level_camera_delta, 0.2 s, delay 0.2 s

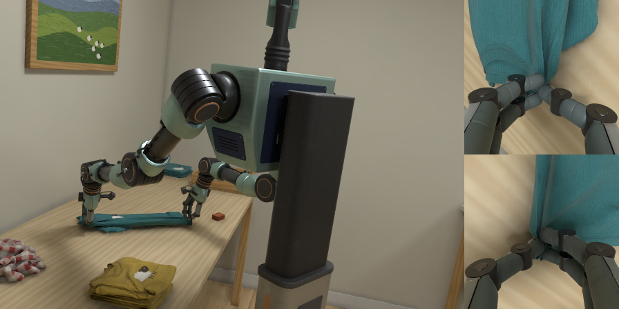R -102 605 1664, -27 96 11, -54 -25 81, 0, tips 0 -6 143, 12 6 145, -12 7 145. L -455 605 1505, -17 91 39, 37 42 -83, 0, tips 0 5 142, 12 -6 144, -12 -6 145. Base. Camera 646, 2 19 98, 99 -12 0

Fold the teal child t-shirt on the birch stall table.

R503502494499500500500t500518490i500486492m500484492 L502501495498500499501t500482489i500514493m500516492
